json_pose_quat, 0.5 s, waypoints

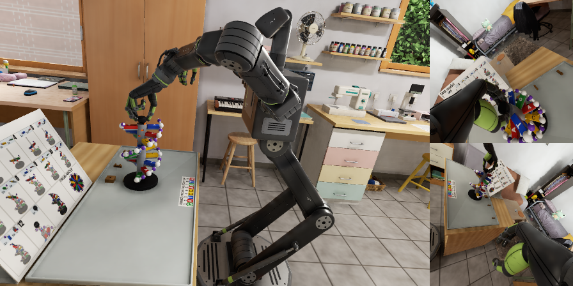R 359 -334 308, 0 0 -100, 71 70 0, 32, tips 15 23 124, 24 70 126, 6 70 125, -10 40 66, -21 39 60. L 490 165 261, 0 0 -100, -100 -2 0, 23, tips 16 -28 124, 24 -66 125, 6 -65 125, -9 -40 60, -21 -40 54. Base. Camera 321 1056 547, -9 -92 -37, -99 5 11
{"right": {"position": [0.359, -0.334, 0.308], "rotation": [0.001, -0.385, -0.923, 0.002], "gripper": 0.032, "thumb": [0.015, 0.023, 0.124], "index": [0.024, 0.070, 0.126], "middle": [0.006, 0.070, 0.125], "ring": [-0.010, 0.040, 0.066], "little": [-0.021, 0.039, 0.060]}, "left": {"position": [0.490, 0.165, 0.261], "rotation": [0.000, -0.714, 0.700, 0.003], "gripper": 0.023, "thumb": [0.016, -0.028, 0.124], "index": [0.024, -0.066, 0.125], "middle": [0.006, -0.065, 0.125], "ring": [-0.009, -0.040, 0.060], "little": [-0.021, -0.040, 0.054]}, "base": [0.000, 0.000, 0.000]}

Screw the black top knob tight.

{"right": {"index": [0.024, 0.071, 0.126], "ring": [-0.010, 0.040, 0.065], "little": [-0.021, 0.039, 0.059]}, "left": {"position": [0.489, 0.166, 0.261], "rotation": [-0.003, -0.367, 0.930, -0.001], "gripper": 0.008, "thumb": [0.015, -0.043, 0.120], "index": [0.023, -0.057, 0.123], "middle": [0.006, -0.057, 0.122], "ring": [-0.010, -0.041, 0.058], "little": [-0.021, -0.041, 0.051]}}
